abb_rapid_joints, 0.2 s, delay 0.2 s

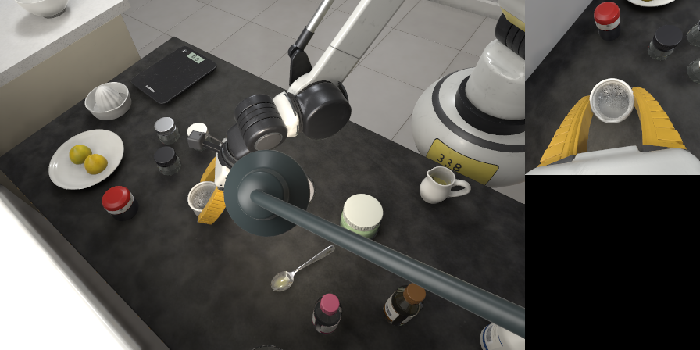R joints 30 43 143 -10 59 -159, 612 -382 39, 37 -39 -84, -74 -67 -2, 70. Torso joints 22. Camera 785 -10 666, -39 -41 -82, -63 77 -9
MoveAbsJ [30.1,42.8,143.2,-9.9,58.9,-159.2], vmax, fine, tool0;
g_MoveTo 69.7;
Set_torso [22.1];

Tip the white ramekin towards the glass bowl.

MoveAbsJ [29.7,44.9,147.1,-11.4,56.8,-160.1], vmax, fine, tool0;
g_MoveTo 60.2;
